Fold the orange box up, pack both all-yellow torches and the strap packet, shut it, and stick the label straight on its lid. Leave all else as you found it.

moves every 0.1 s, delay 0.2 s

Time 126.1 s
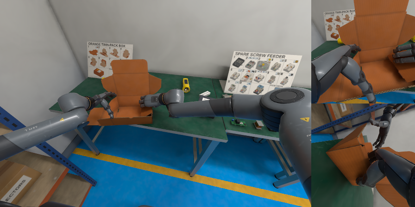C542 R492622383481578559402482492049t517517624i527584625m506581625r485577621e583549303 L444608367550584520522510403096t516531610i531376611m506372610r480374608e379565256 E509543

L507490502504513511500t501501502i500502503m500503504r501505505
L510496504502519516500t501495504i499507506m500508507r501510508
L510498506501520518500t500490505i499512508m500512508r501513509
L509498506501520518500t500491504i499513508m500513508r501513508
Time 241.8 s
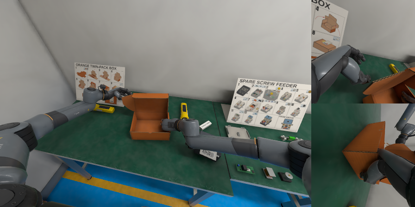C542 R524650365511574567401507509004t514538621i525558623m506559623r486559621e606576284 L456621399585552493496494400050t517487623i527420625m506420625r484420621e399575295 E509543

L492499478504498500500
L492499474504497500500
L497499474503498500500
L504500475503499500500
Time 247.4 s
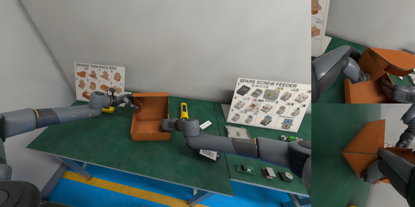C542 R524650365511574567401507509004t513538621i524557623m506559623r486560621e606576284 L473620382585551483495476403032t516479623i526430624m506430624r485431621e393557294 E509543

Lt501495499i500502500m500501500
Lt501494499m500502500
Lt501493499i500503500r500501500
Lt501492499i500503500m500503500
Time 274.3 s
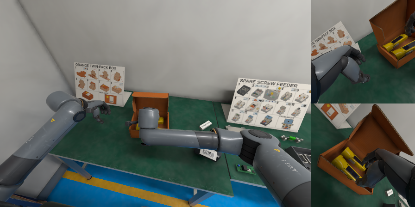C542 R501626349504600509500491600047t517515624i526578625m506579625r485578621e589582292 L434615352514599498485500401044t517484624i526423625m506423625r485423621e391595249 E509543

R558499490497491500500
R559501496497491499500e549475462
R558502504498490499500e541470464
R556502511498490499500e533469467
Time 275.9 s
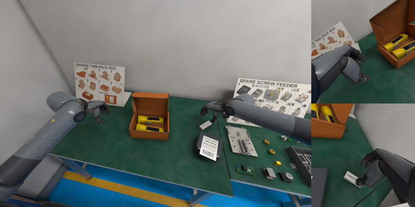C542 R584640369500600500447500585047t517515624i526578625m506578625r485578621e621560270 L434616352514599498485500401044t517484624i526423625m506423625r485423621e391595249 E509543

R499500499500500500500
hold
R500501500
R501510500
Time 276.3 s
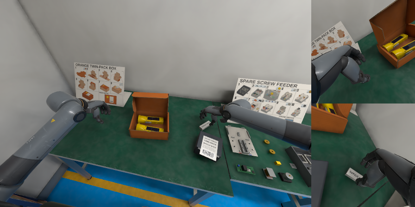C542 R584642369500600500447500585047t517515624i526578625m506578625r485578621e621561271 L434616352514599498485500401044t517484624i526423625m506423625r485423621e391595249 E509543

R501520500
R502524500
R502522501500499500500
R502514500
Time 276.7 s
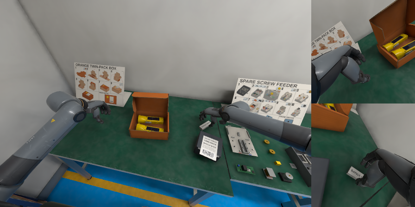C542 R585648369500600500447500585047t517515624i526578625m506578625r485578621e620565272 L434616352514599498485500401044t517484624i526423625m506423625r485423621e391595249 E509543

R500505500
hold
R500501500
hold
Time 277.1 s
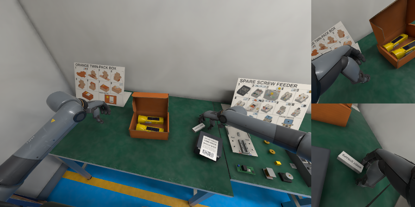C542 R585653369500600500446500584047t517515624i526578625m506578625r485578621e619567272 L434616352514599498485500401044t517484624i526423625m506423625r485423621e391595249 E509543

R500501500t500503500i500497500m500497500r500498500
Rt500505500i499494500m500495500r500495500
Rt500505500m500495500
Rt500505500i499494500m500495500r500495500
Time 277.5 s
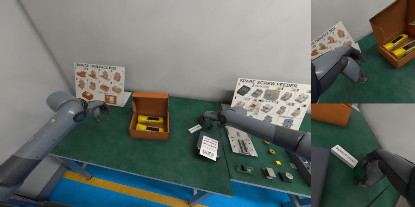C542 R585654369500600500446500584044t517516624i526577625m506576625r485577621e619567272 L434616352514599498485500401044t517484624i526423625m506423625r485423621e391595249 E509543

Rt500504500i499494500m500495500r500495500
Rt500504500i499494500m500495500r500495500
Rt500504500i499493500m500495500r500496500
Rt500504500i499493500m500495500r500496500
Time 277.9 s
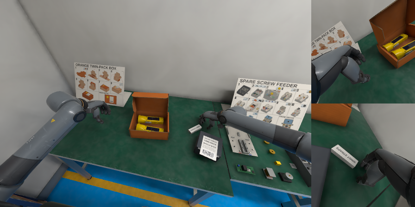C542 R585654369500600500446500584031t517522624i526569625m506570625r485571621e619567272 L434616352514599498485500401044t517484624i526423625m506423625r485423621e391595249 E509543

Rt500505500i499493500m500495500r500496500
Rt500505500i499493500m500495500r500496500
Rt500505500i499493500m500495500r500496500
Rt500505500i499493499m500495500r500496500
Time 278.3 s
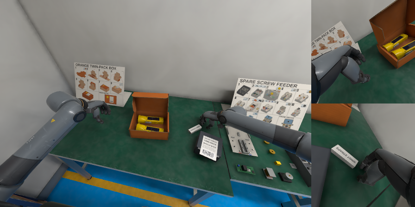C542 R585654369500600500446500584019t517527624i525561625m506564625r486566621e619567272 L434616352514599498485500401044t517484624i526423625m506423625r485423621e391595249 E509543

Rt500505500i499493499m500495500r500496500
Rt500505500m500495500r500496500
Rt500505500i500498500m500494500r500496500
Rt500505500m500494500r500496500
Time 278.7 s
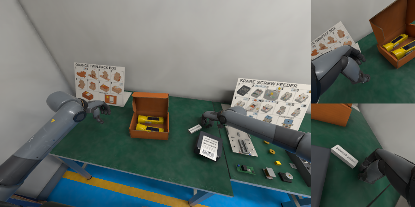C542 R585654369500600500446500584005t517533624i524552625m506557625r486560621e619567272 L434616352514599498485500401044t517484624i526423625m506423625r485423621e391595249 E509543

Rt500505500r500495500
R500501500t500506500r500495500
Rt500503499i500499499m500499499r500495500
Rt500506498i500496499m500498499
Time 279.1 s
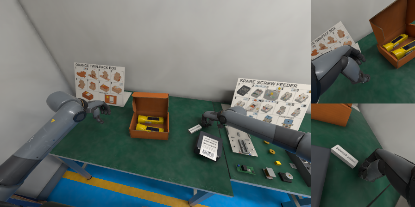C542 R585654369500600500446500584000t517538624i524552625m506551625r487556621e618567272 L434616352514599498485500401044t517484624i526423625m506423625r485423621e391595249 E509543

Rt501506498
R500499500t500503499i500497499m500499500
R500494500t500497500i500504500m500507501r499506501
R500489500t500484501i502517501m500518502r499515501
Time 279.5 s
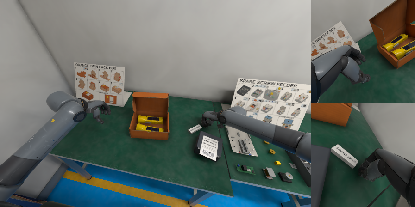C542 R585654369500600500446500584000t517540623i524551625m506550624r487552621e618567272 L434616352514599498485500401044t517484624i526423625m506423625r485423621e391595249 E509543

R499487500t500478501i502523501m500521501r498525501
R498488499t500479500i502522500m500520499r498519499
R496491498499501501500m500513499
R493494497499501502500m500507499r500505499
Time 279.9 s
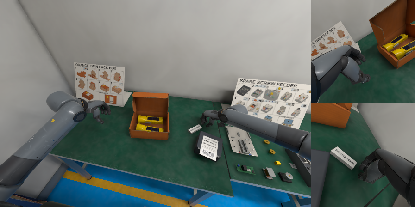C542 R585649369500600500446500584028t517524625i526569626m506568626r485571622e620565272 L434616352514599498485500401044t517484624i526423625m506423625r485423621e391595249 E509543

R490496497499501503500
R488498496498501504500
R487499495498501504500
R487499496498502503500
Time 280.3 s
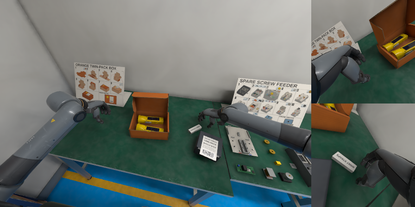C542 R580647368496600498448500585046t517516624i526578625m506578624r485578621e620564271 L434616352514599498485500401044t517484624i526423625m506423625r485423621e391595249 E509543

R487499496498502503500
R487499496498501504500
R488499496498501504500
R488499495498501503500
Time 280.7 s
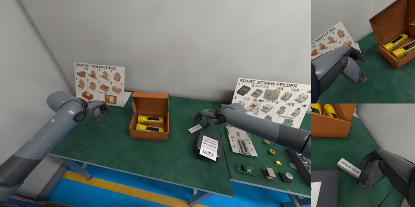C542 R575647366491600495450500586046t517515624i526578625m506578624r485578621e620565271 L434616352514599498485500401044t517484624i526423625m506423625r485423621e391595249 E509543

R487499495498501503500
R488499496498501503500
R492499498499501502500
hold
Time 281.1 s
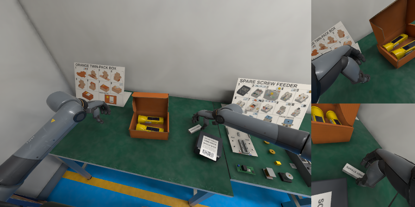C542 R570646364486599492451500587046t517515624i526578625m506578624r485578621e620565271 L434616352514599498485500401044t517484624i526423625m506423625r485423621e391595249 E509543

hold
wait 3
R501501500
hold
hold
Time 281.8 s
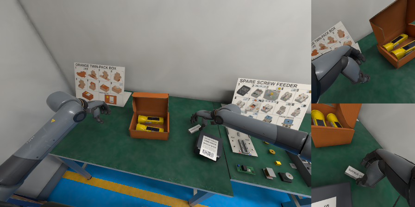C542 R569646364485599492452500587046t517515624i526578625m506578624r485578621e620566271 L434616352514599498485500401044t517484624i526423625m506423625r485423621e391595249 E509543

hold
R500503500
R500511500
R500517500
R501518500
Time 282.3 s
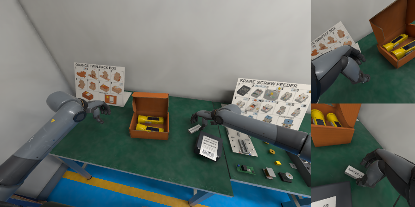C542 R569649364485599492452500587046t517515624i526578625m506578624r485578621e619567271 L434616352514599498485500401044t517484624i526423625m506423625r485423621e391595249 E509543

R501513500
R500507500
hold
R500501499
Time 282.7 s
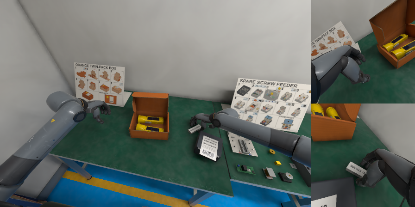C542 R569654364485599492452500587046t517515624i526578625m506578624r485578621e618570272 L434616352514599498485500401044t517484624i526423625m506423625r485423621e391595249 E509543

Rt500507500i499494500m500495500r500495500
R500501500
Rt500507500i499494500
Rt500505500i499493500m500495501r500495500
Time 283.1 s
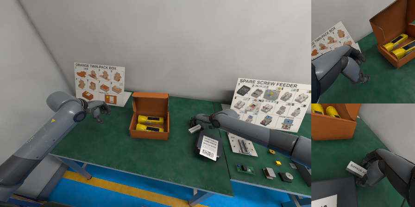C542 R569654364485599492452500587041t517518624i526575625m506576624r485576621e618570272 L434616352514599498485500401044t517484624i526423625m506423625r485423621e391595249 E509543

Rt500504500i499493500r500495500
R500501499t500504500i499493500m500495500r500495500
Rt500504500i499493500m500494500r500495500
Rt500499500i500498500m500494500r500495500
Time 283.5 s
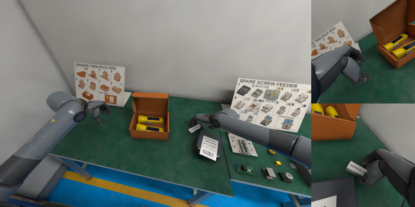C542 R569654364485599492451500587028t517524624i525567625m506571625r485570621e618570272 L434616352514599498485500401044t517484624i526423625m506423625r485423621e391595249 E509543

Rt500499500i500499499m500495500r500495500
Rm500494500r500501500
Rm500494499r500502500
Rt501506499i500496499m500499499r500499500
